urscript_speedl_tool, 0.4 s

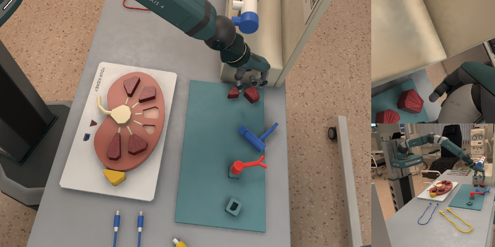R 222 739 483, 6 97 -25, 97 1 25, 24, tips 15 20 124, 15 74 125, 7 44 74. Camera 1664, 5 90 44, 100 -5 0

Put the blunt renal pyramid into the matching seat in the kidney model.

speedl(in_tool([-0.009, 0.042, 0.003, 0.00, -0.03, -0.06]), a=5)
rq_move(193)
set_thumb([0.000, 0.000, 0.000])
set_index([0.000, 0.000, 0.000])
set_middle([0.000, 0.000, 0.000])
